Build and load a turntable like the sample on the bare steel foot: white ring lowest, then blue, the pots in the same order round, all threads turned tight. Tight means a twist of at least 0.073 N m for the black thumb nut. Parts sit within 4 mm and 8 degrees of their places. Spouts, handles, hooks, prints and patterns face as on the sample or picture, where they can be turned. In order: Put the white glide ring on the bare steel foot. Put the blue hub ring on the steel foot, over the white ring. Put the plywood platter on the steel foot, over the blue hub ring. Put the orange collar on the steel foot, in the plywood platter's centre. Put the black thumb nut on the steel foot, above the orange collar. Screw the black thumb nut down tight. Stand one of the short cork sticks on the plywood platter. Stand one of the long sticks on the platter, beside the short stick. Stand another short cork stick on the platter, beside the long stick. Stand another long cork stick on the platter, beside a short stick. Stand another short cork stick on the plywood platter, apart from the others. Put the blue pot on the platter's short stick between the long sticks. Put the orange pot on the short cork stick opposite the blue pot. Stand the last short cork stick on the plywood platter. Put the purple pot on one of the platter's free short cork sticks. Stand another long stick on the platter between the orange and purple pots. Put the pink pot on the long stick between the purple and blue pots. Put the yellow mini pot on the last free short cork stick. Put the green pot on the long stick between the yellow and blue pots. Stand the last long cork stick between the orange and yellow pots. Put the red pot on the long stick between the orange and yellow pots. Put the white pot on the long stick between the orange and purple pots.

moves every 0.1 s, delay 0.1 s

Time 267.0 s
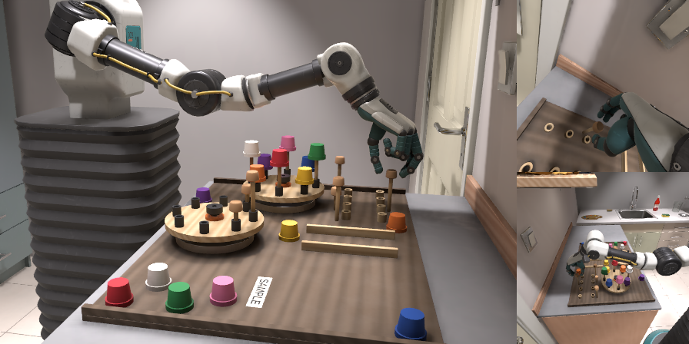C516 R566565489499600500593501462028t515525624i524568625m506568625r490540566l478540560e472533529

R498500501t500503500i500496500m500495500
R499499501t500503500i500496500m500495500
Rt500503500i500496500m500495500
Rt500504500i500496500m500495500
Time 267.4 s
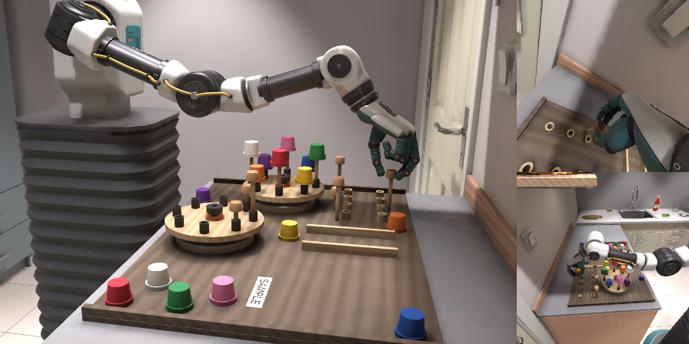C516 R566566489499600500593501462018t515529624i524563625m506561625r490540566l478540560e472533529

Ri500496500m500495500
Rt500499500i500496500m500499500
Rt500503499i500499500m500498499
Rt501508498i499499499m500497498r500500498l501500499
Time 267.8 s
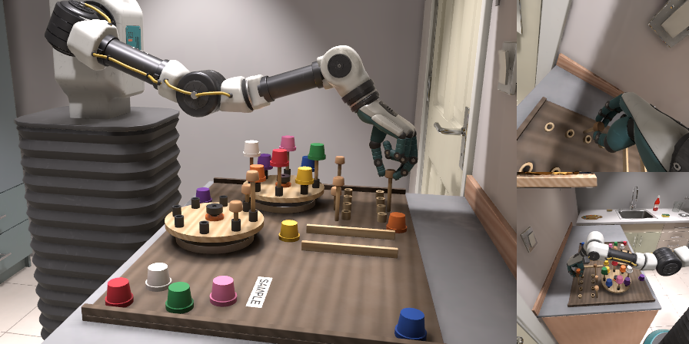C516 R566566489499600500593501462015t515529625i524560626m506558626r490540566l478540560e472533529

Rt501512497i499498499m500496498r500500497l501500497
Rt501509498
R499497501t500508498i499496499r500500497
R499493501m499495498r500500497l500500498
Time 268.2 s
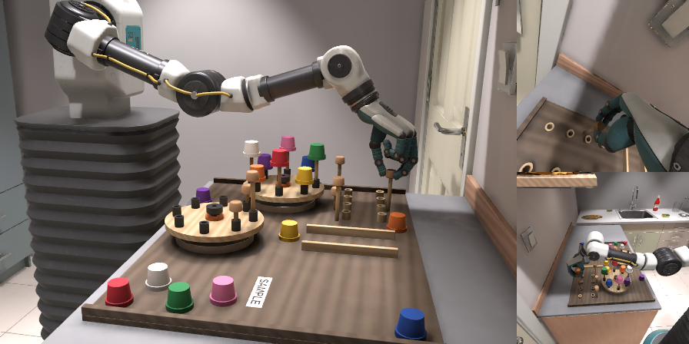C516 R566566489499600500593501462013t516532624i524561625m507558625r490540563l479540557e472533529

R498488500l500500498
R498479500t500508498r500500497l500501498
R499472501t500509498l501501498
R499467502i500495498r500501497l500501498
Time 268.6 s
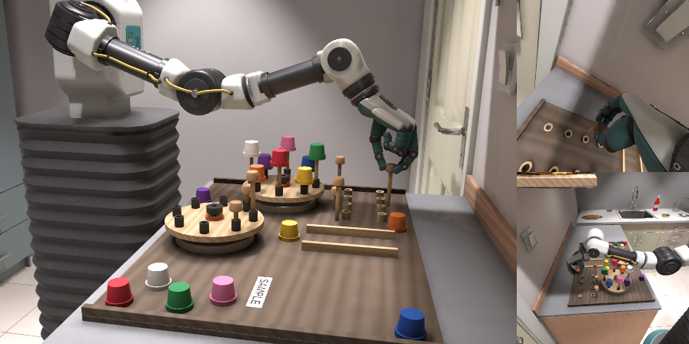C516 R566560488499600500593500462013t515531624i523561625m506558625r490540560l479540554e473530528

R499469502l500501498
R499476502l500500498
R499484501t501510497i499496499r499501498l500501498
R499492501
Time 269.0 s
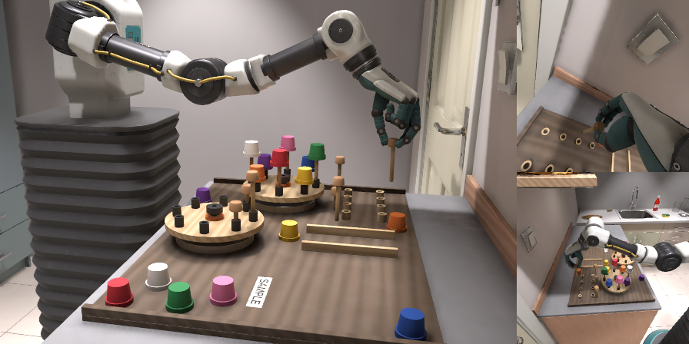C516 R566549489500600500593500462013t515531624i524560625m506558625r490541558l479541552e475525528

hold
Rr500502499
hold
Ri499494498m500495498 B499500500
